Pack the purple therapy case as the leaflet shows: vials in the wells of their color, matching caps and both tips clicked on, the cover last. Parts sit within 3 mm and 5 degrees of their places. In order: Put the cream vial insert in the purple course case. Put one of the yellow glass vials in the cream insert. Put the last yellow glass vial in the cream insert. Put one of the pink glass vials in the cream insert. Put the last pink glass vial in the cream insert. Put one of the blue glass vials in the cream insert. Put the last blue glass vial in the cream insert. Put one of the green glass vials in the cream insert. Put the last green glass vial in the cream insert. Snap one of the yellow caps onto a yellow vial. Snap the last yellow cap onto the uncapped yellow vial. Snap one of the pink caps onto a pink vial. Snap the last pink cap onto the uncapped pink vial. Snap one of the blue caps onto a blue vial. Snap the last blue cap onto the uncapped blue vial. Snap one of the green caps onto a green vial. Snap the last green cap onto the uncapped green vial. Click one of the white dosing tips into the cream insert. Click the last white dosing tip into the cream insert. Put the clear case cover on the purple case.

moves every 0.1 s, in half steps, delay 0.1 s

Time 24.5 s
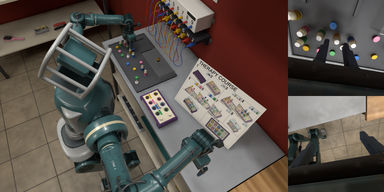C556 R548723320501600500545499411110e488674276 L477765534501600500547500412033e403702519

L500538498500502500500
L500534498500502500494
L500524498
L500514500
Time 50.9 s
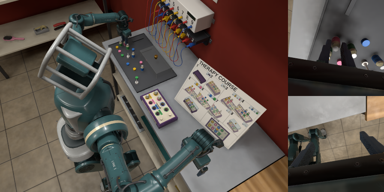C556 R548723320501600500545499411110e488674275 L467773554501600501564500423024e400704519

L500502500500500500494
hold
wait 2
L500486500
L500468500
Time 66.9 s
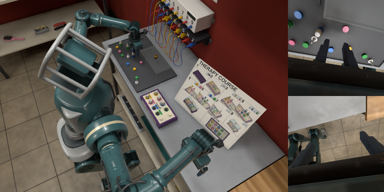C556 R548723320501600500545499411110e488674275 L486762514501600500546500411033e412698519

L479514547
L486512533
L493508516
hold
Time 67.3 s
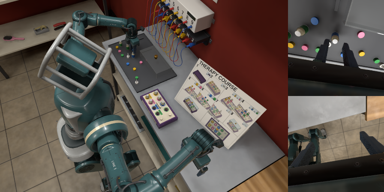C556 R548723320501600500545499411110e488674275 L482765524501600500546500411033e407699519

hold
hold
L500514500
L500530500
L500538500
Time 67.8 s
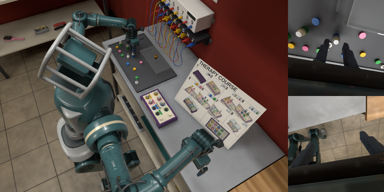C556 R548723320501600500545499411110e488674275 L482766524501600500546500411033e407700519

L502534500500498500494
L502524500
L500512500500500500494
L500504500500500498494
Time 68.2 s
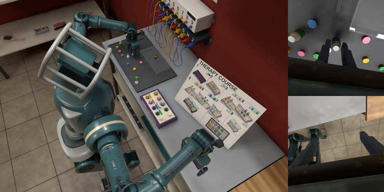C556 R548723320501600500545499411110e488674275 L482773524501600500547500412027e408702520

L500500500500500498494
L500500498500500500494
hold
L500500500500500500494
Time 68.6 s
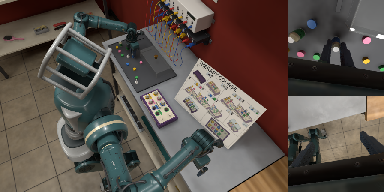C556 R548723320501600500545499411110e488674275 L482773524501600500547500412021e408702520

hold
hold
L502484496
L505468488
L510456469
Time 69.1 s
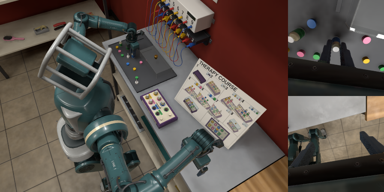C556 R548723320501600500545499411110e488674275 L482772523501600500547500412021e408702520

L515452449
L523452424e524472497
L528456406
L532464398
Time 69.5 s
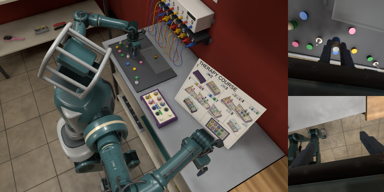C556 R548723321501600499545499411110e488674275 L485763513501600501547500412021e410698519

L532472394
L533480392
L533484392e569470484
L533488392e575468477
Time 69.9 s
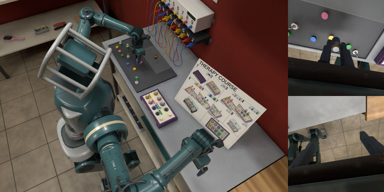C556 R548723320501600499545499411110e488674276 L492756491501600501547500412021e421693518

L533488392e580472471
L533492392e584478465
L533494392e586480459
L533498392e585480451
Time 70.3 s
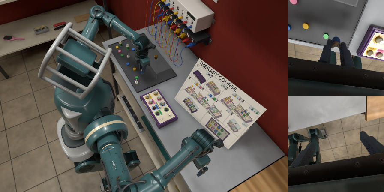C556 R548723320501600499545499411110e488674275 L499754468500600501547501412021e438686512

L533500390
L533502390500502500500
L533504392
L533508392
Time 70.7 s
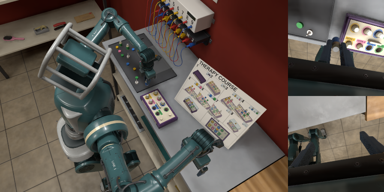C556 R548723320501600499545499411110e488674275 L505754445500600501547501412021e457683500

L532512394e569500424
L528514408e558502428
L523516424e544506439
L519516445
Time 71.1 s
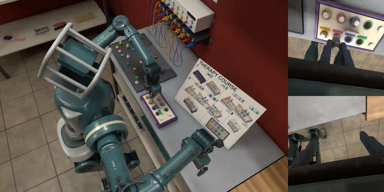C556 R548723320501600499545499411110e488674276 L512757423500600502547501411021e472683484

L512514463
L507506484
L502502496
hold
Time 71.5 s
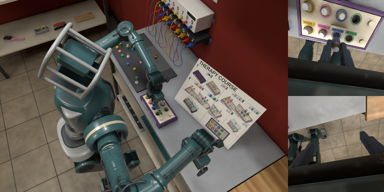C556 R548723320501600500545499411110e488674275 L515759414500600501547501412021e477685476

hold
L500514500
L500528500
L500534500
